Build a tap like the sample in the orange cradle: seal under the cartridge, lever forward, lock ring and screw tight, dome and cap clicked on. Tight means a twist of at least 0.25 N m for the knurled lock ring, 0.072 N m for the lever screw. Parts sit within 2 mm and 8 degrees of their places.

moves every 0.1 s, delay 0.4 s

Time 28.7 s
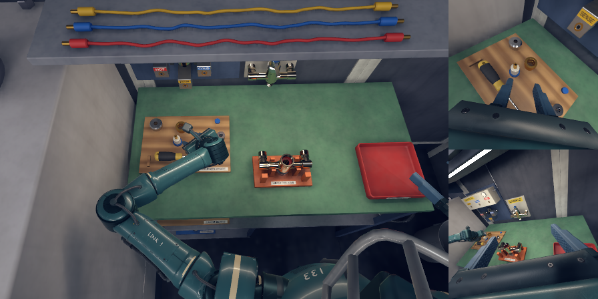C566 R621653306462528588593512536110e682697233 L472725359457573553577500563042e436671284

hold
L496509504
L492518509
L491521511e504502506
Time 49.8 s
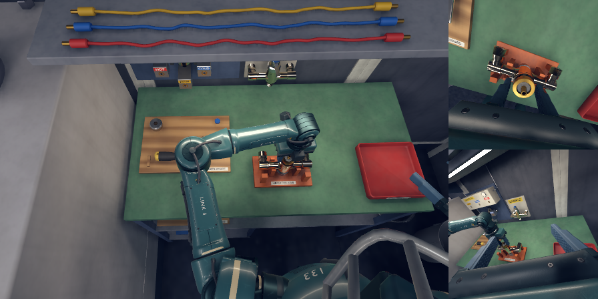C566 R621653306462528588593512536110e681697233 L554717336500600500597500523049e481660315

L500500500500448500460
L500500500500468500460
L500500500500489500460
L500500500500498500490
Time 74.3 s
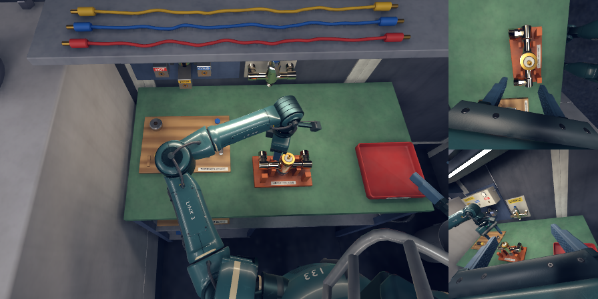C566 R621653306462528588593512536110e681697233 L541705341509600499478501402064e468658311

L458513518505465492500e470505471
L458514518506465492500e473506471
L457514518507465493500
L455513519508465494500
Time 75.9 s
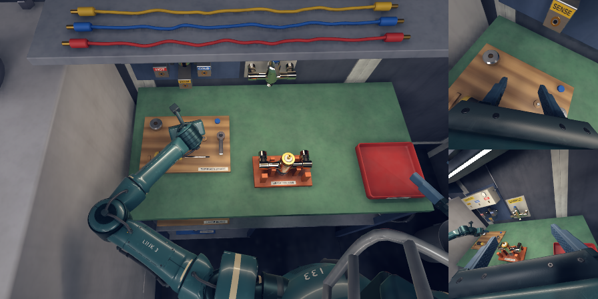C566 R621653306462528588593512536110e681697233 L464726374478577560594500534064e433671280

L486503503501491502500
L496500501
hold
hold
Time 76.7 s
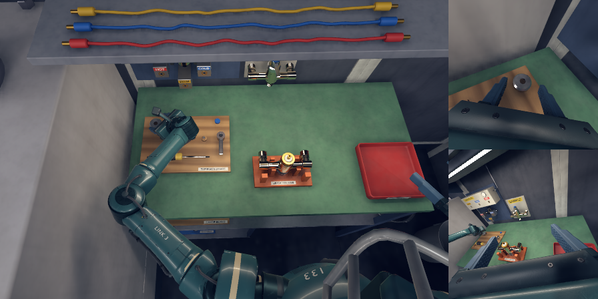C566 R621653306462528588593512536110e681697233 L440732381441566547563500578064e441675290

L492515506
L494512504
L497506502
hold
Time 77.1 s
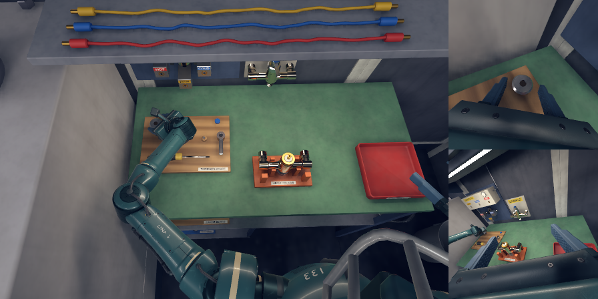C566 R621653306462528588593512536110e681697233 L437738384441566547563500578064e443677292

L500500500
L500500500500500500460
L500500500500500500460
L500500500500500500460
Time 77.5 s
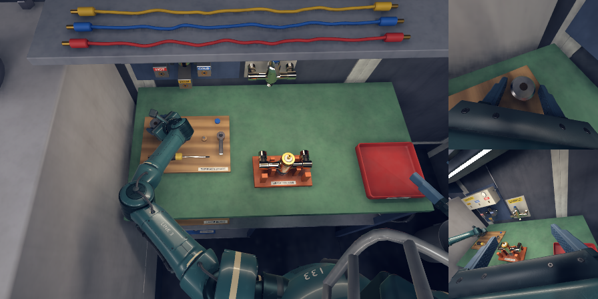C566 R621653306462528588593512536110e681697233 L435743386441565547562500578064e445680293

L500500500500500500460
L500500500500500500490
L500500500500500500490
L500494500500500500490
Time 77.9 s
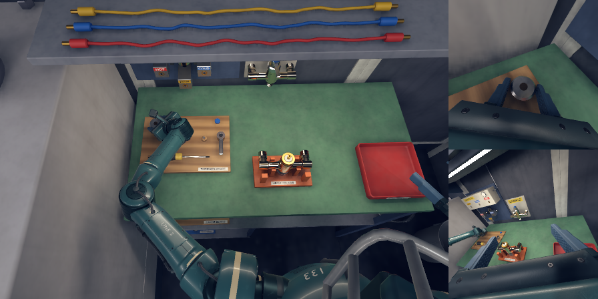C566 R621653306462528588593512536110e681697233 L435743386441565547563500578049e445680293

L500484500
L503476499
L509472497
L512477496
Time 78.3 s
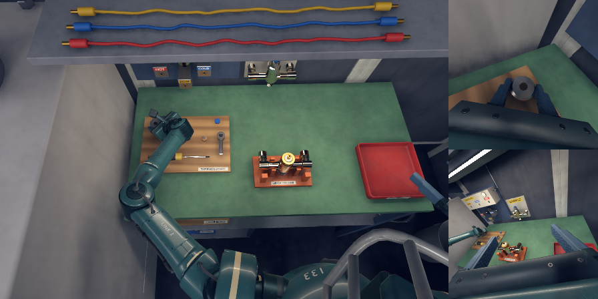C566 R621653306462528588593512536110e681697233 L435743386441565547563500578048e445680293

L513487495
L510496496
hold
hold
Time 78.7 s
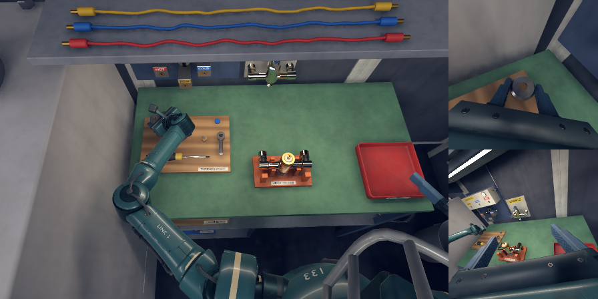C566 R621653306462528588593512536110e681697233 L437733385441565547563500578048e443677292

hold
L513496494500504499500
L528491487500508499500e492492492
L540487481500511500500
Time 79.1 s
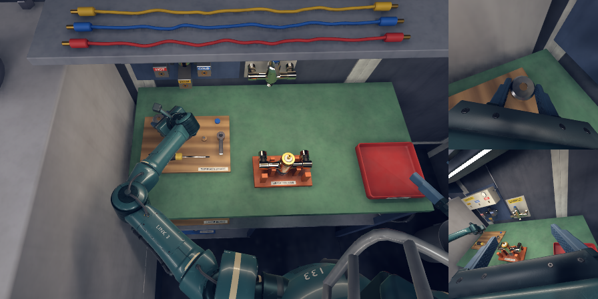C566 R621653306462528588593512536110e681697233 L440731383441565547563500578048e442676291

L548485477500513500500
L552484475500514500500
L553483475499514500500
L553484475499514500500
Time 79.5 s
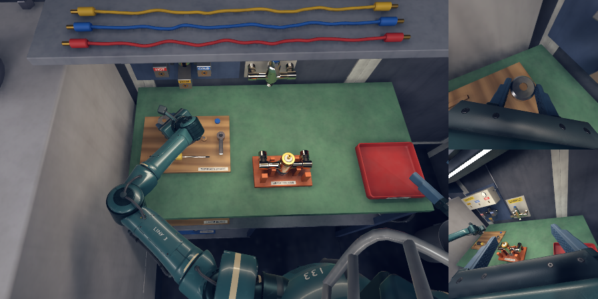C566 R621653306462528588593512536110e681697233 L448728379445566552569500573048e440674289

L554484475500514500500e501494503
L553484475500514500500
L553483474499514500500
L553484474499514500500
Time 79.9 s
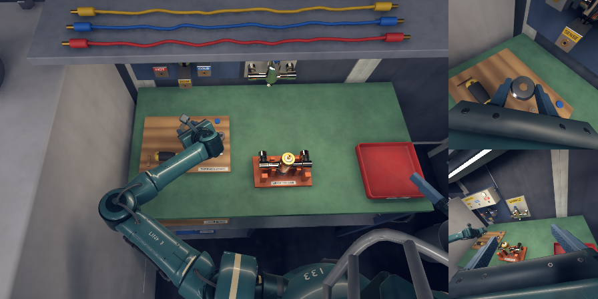C566 R621653306462528588593512536110e681697233 L468722369456565561581500559048e437672286

L555484474500515500500
L555485474500514500500e519495522
L554487474499512499500
L555490473499511499500
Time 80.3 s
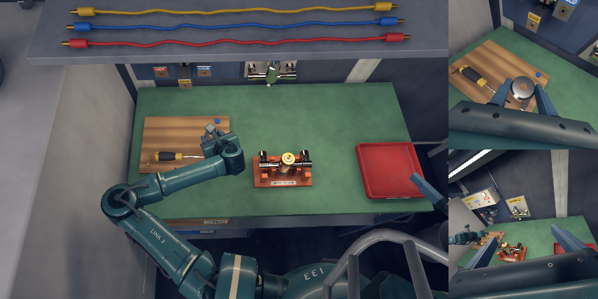C566 R621653306462528588593512536110e681697233 L493714356471565570592500538048e439670288

L555493472500510500500
L554496472500508500500e547491533
L555497472500507500500e554475532
L553498473500506500500e558466527
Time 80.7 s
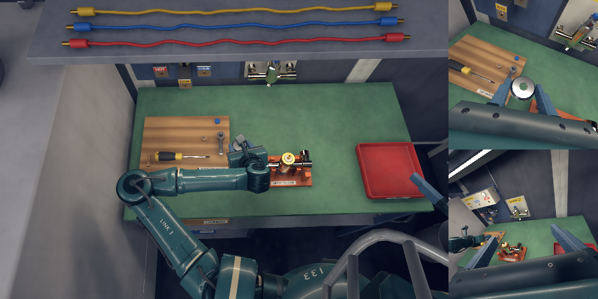C566 R621653306462528588593512536110e682697233 L516707344486566574598500519048e447669297

L547500475499505500500e558468518
L537500480499504499500e546474510
L526500485500503499500e534479504
L513500493500502500500e517489501
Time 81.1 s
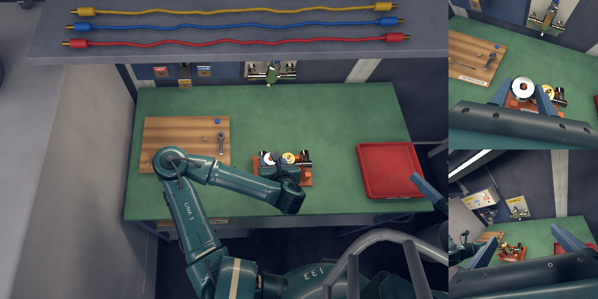C566 R621653306462529588593512535110e682697233 L540705331495565576600500507048e468664311

L504500498e505496500
Le500499500
hold
L500500502
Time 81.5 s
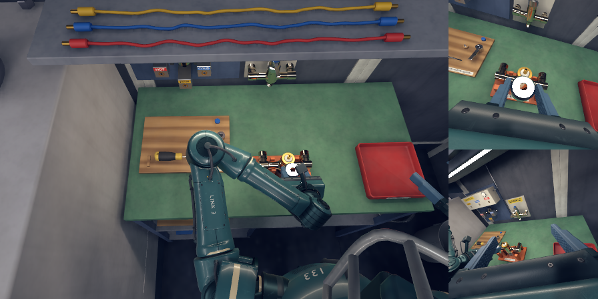C566 R621654306462528588593512536110e681697233 L554706323499565576600500502048e489653316

L499499515
L499500528
L498504534
L498509531500500499500
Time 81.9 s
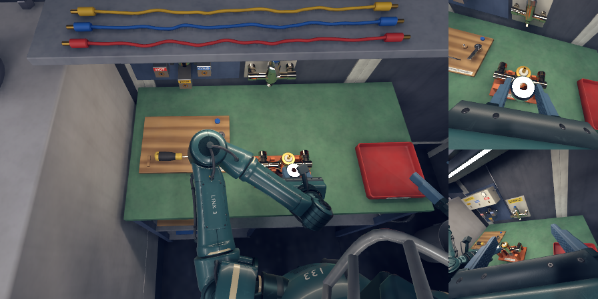C566 R621653306462528588593512536110e681697233 L554706323499566576600500501048e490652316

L499516518
L500521506
L500519501
L500515500e504505501
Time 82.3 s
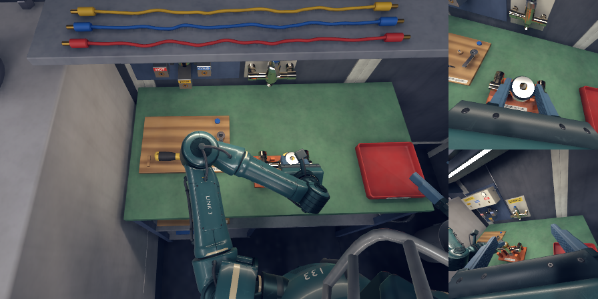C566 R621653306462528588593512536110e681697233 L554706333499566575600500501048e485652315

L500511500
L500509501
L499508501
L499507501
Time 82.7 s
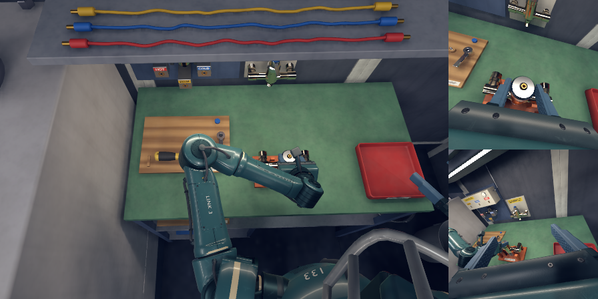C566 R621653306462528588593512536110e681697233 L554715338500566575600499501048e484657316

hold
hold
L500502500498500500500
L500498500
L500497500
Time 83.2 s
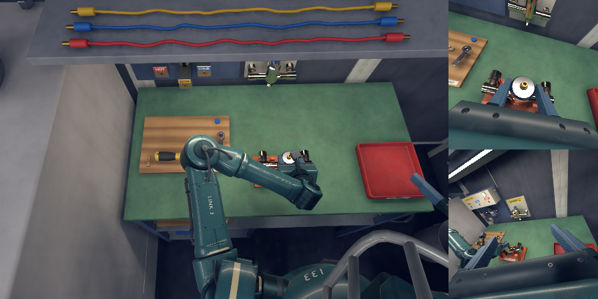C566 R621653306462528588593512536110e682697233 L554716337499565576600500501048e485658316

hold
hold
L500497500501500500514
hold
hold
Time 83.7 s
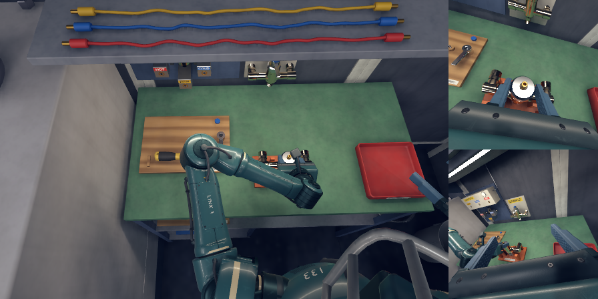C566 R621654306462528588593512536110e682697234 L554716337499566575600500501048e485658316

hold
hold
hold
L500494495
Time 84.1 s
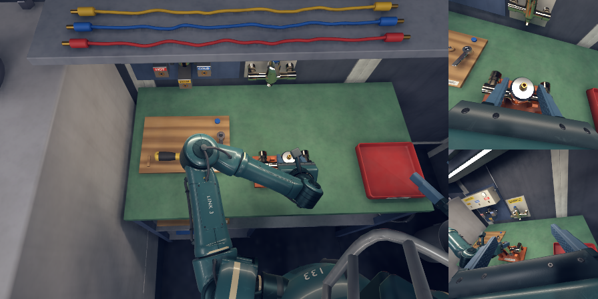C566 R621653306462528588593512536110e682697233 L554715337499566575600500501062e485657316

L501487491
L501480486
L498477485499500500500
L485477494498501500500
L471482507498501500485e460488487
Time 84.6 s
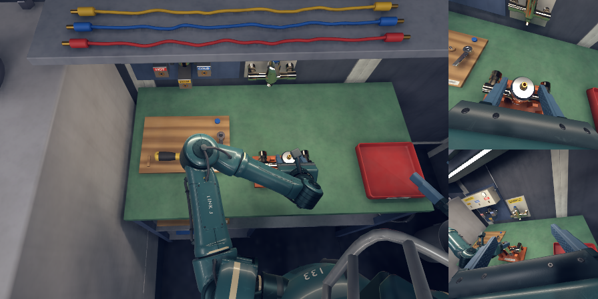C566 R621653306462528588593512536110e682697233 L554714337499566575600500501062e485657316

L460495519498502500500e447497481
L455510526497503500500e442506475
L455522528496503500500
L457528527496503500500
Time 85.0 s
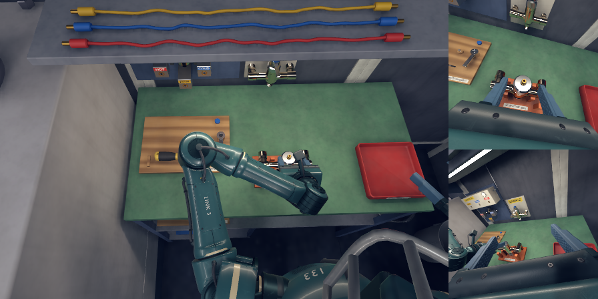C566 R622653306462528588593512536110e682697233 L551705332500567575600500500062e482652314

L458532526496503501500
L459533525497503501500
L460533524497503500500e475512477
L460532524497503500500e479508479
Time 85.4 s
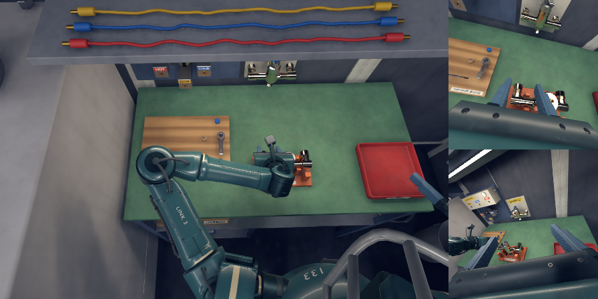C566 R621653306462528588593512536110e681697233 L534708342503570571600500497047e458654305

L461527524497503500500e485508483
L463521523497502500500e488505486
L471512518
L481507512500501501500
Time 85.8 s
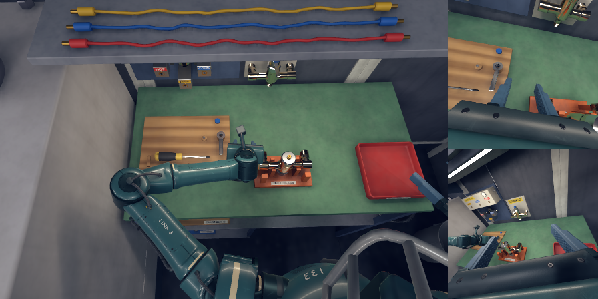C566 R621653306462528588593512536110e682697233 L516722354506574567600500492047e444661294

L491503506
L497501501500500500500
hold
hold
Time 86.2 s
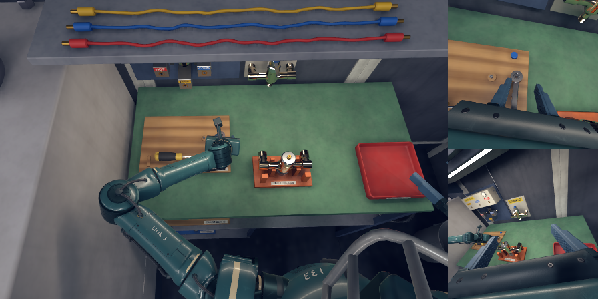C566 R621653306462528588593512536110e682697233 L501731364508576564599500489047e439664288

L501509506
L501517511
L500520512
L500518511
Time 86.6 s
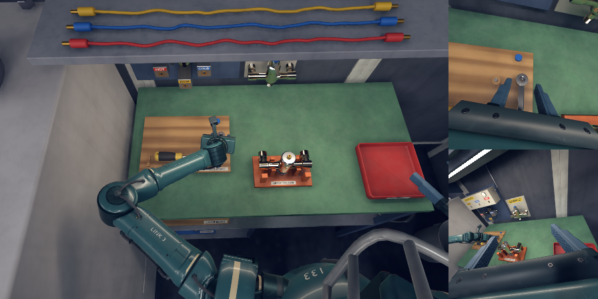C566 R621653306462528588593512536110e682697233 L499732365508576564599500488047e438664287

L500515509
L500511507
L500506504
hold
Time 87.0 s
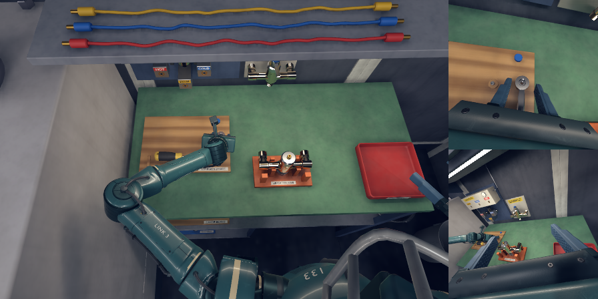C566 R621653306462528588593512536110e682697233 L499738369508577564599500488047e441666291

hold
L500500500500500500460
L500500500500500500460
L500500500500500500460
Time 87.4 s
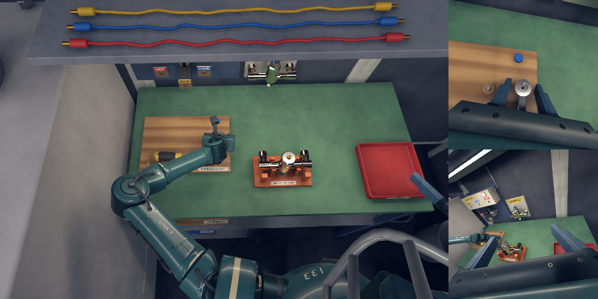C566 R621653306462528588593512536110e682697233 L499743372508576564599500488047e443668293

L500500500500500500466
hold
hold
L500498500
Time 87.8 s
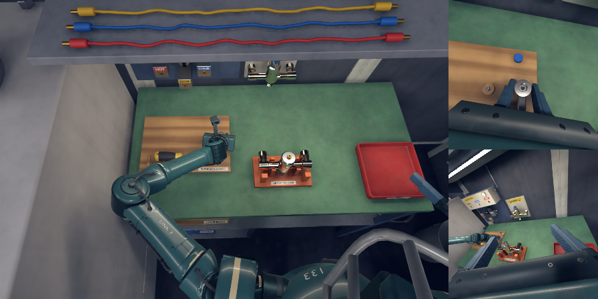C566 R621653306462528588593512536110e682697233 L499743372508576564599500488032e443668293

L500489500e498492500
L501479500
L506473497
L511473494
L512481494
L511491494
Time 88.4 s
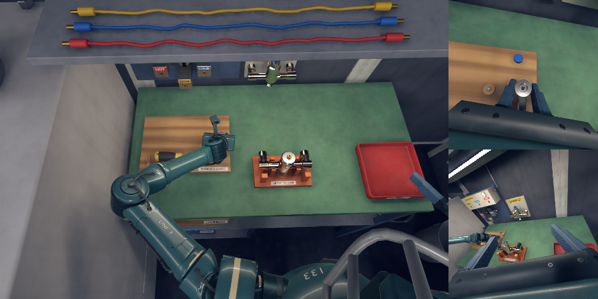C566 R621653306462529588593512536110e682697233 L499741372508576564599500488031e443667293

L507497497
L503499499
hold
hold
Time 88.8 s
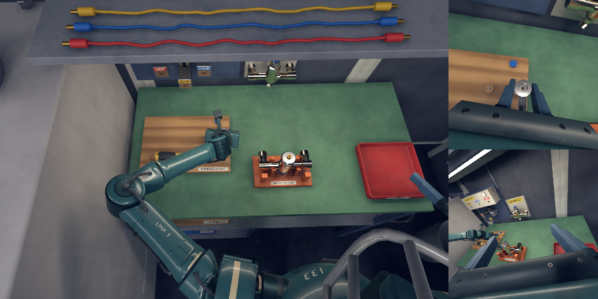C566 R621653306462528588593512536110e681697233 L503731370508576564599500488031e442663292

L511492491
L523483481e503492503
L534474473e507487507
L541469467e513486512
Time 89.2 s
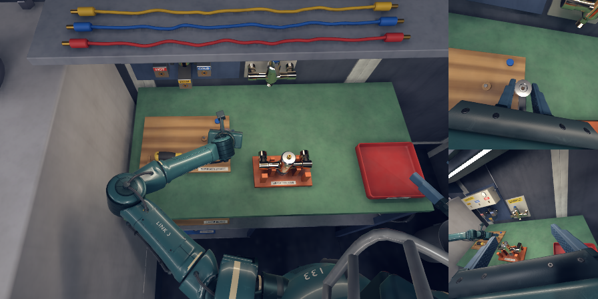C566 R621653306462528588593512536110e681697233 L504731369508576564599500488031e443663293

L543467464499499500500e519486516
L545468463e524483519
L547471462e530481522
L547476461e538481524
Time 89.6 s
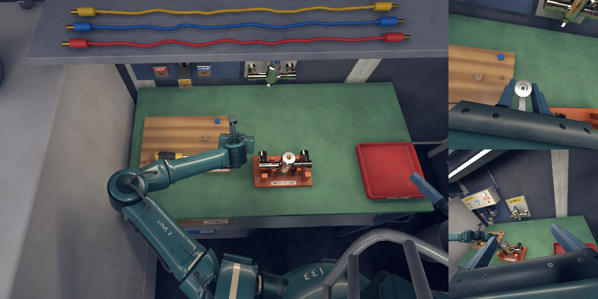C566 R621653306462528588593512536110e681697233 L515722360508576564599500488031e444660294

L548482461e545483525
L545489463e549486523
L536494470e542491517
L524498480e531494510
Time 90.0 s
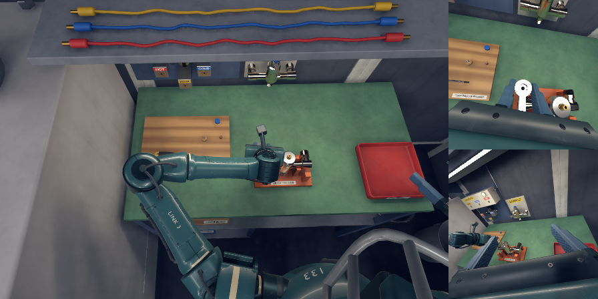C566 R621653306462529588593512536110e682697233 L534709343507577564599500489031e454653302

L512500490e515498505
hold
hold
hold
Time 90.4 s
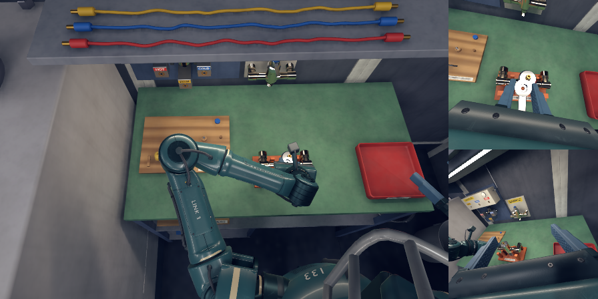C566 R621654306462528588593512536110e681697233 L551705328507576564599501489031e474647311

L501500510
L502500520
L501503525500501499500
L501506524
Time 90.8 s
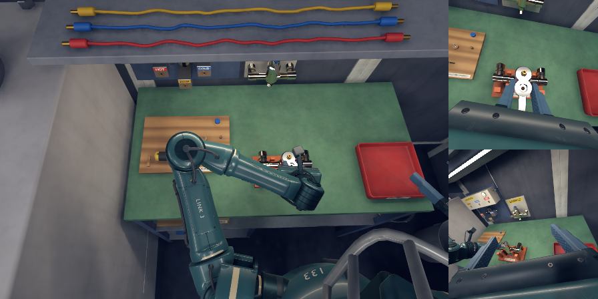C566 R621653306462528588593512536110e681697233 L553705327507577564599500489031e478647312

L501509516
L501511505
L500511500
L499509500
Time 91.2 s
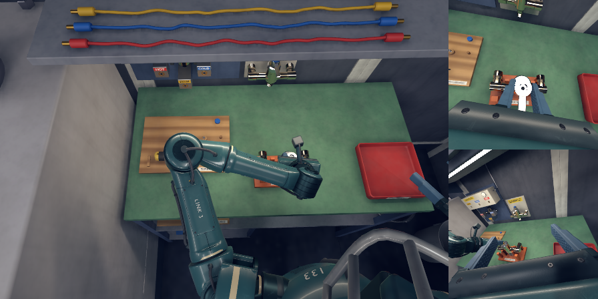C566 R621653306462528588593512536110e681697233 L553706335508577564599500488031e477648312

L500505500
hold
hold
hold
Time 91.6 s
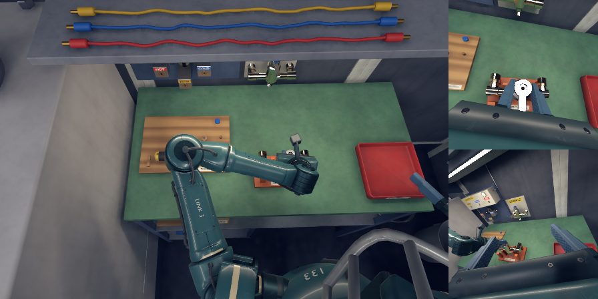C566 R621653306462528588593512536110e681697233 L554710338508576564599499488031e477651313

L499502500499500500514
L499502500499500500512
hold
hold
hold
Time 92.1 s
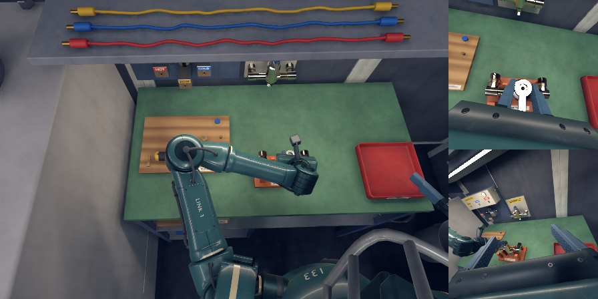C566 R621653306462528588593512536110e681697233 L554711338508576564599499488031e477652313

hold
L500494497e501494499
L500487494e500490498
L500480490e498488497
L496476489e495485494
L482478497497498501500
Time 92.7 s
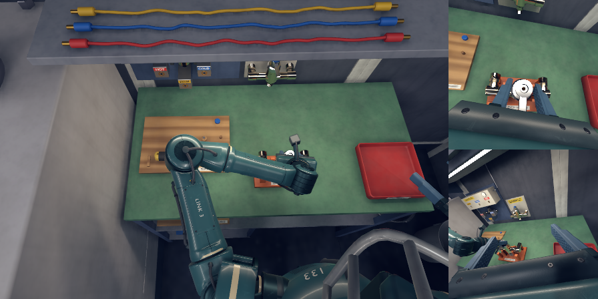C566 R621653306462528588593512536110e681697233 L554711338508577564599499488043e476652313

L467483507493495501480
L457496517489492500500
L452508523487491500500
L451519524486491500500
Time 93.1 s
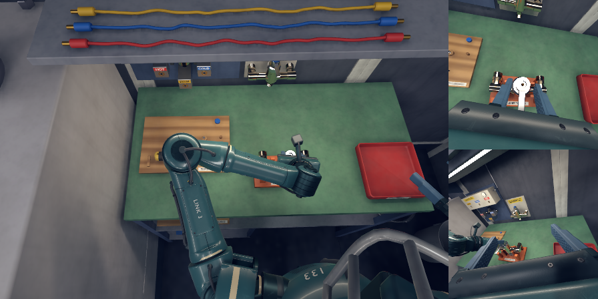C566 R621653306462528588593512536110e681697233 L553704334508577564599499488043e475647311

L452526523486490500500e475513486
L455529522486490499500
L456529522486489499500
L455531521486489498500
